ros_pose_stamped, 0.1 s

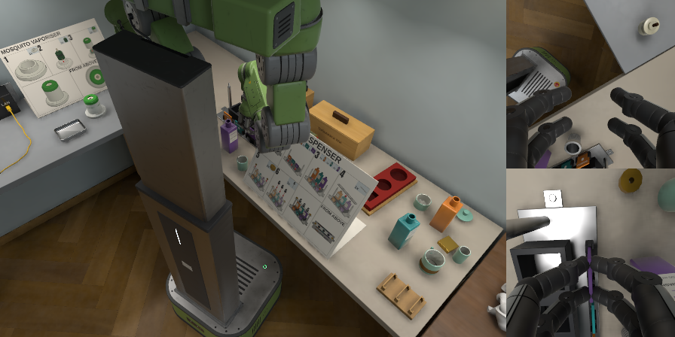R 341 79 73, -1 1 -100, -96 27 1, 0, tips 18 -7 146, 18 6 146, -18 7 145, -18 -6 146. L 175 484 243, 0 0 -100, 75 67 0, 39, tips 18 28 147, 18 -28 147, -18 -28 147, -18 27 147. Base. Camera -528 -538 1039, 54 38 -75, 57 -82 -1
right_pose: {position: {x: 0.3407, y: 0.0792, z: 0.0726}, orientation: {x: 0.604, y: -0.797, z: -0.006, w: 0.003}}
right_gripper: {position: 0.0000}
right_thumb: {thumb_x: 0.0182, thumb_y: -0.0070, thumb_z: 0.1456}
right_index: {index_x: 0.0184, index_y: 0.0059, index_z: 0.1457}
right_middle: {middle_x: -0.0184, middle_y: 0.0067, middle_z: 0.1454}
right_ring: {ring_x: -0.0184, ring_y: -0.0065, ring_z: 0.1455}
left_pose: {position: {x: 0.1749, y: 0.4836, z: 0.2428}, orientation: {x: -0.409, y: -0.913, z: 0.001, w: 0.001}}
left_gripper: {position: 0.0395}
left_thumb: {thumb_x: 0.0184, thumb_y: 0.0276, thumb_z: 0.1468}
left_index: {index_x: 0.0184, index_y: -0.0279, index_z: 0.1467}
left_middle: {middle_x: -0.0184, middle_y: -0.0278, middle_z: 0.1467}
left_ring: {ring_x: -0.0184, ring_y: 0.0274, ring_z: 0.1470}
base: {forward: 0.0000, left: 0.0000, turn_left: 0.000}

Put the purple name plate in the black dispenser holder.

right_pose: {position: {x: 0.3409, y: 0.0793, z: 0.0691}, orientation: {x: 0.604, y: -0.797, z: -0.006, w: 0.003}}
right_thumb: {thumb_x: 0.0182, thumb_y: 0.0214, thumb_z: 0.1266}
right_index: {index_x: 0.0184, index_y: -0.0360, index_z: 0.1108}
right_middle: {middle_x: -0.0184, middle_y: -0.0313, middle_z: 0.1174}
right_ring: {ring_x: -0.0184, ring_y: 0.0311, ring_z: 0.1190}
left_pose: {position: {x: 0.1747, y: 0.4835, z: 0.2429}, orientation: {x: -0.409, y: -0.913, z: 0.001, w: 0.001}}
left_gripper: {position: 0.0401}
left_index: {index_x: 0.0184, index_y: -0.0285, index_z: 0.1470}
left_middle: {middle_x: -0.0184, middle_y: -0.0285, middle_z: 0.1470}
left_ring: {ring_x: -0.0184, ring_y: 0.0270, ring_z: 0.1467}
